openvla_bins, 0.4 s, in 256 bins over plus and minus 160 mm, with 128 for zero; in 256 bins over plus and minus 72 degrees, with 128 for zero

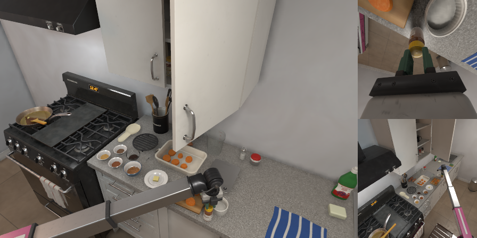R 146 403 1109, 0 81 58, 98 -11 16, 24. Camera 1098, 0 -81 -58

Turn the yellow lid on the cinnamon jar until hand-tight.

128 130 130 128 128 128 65
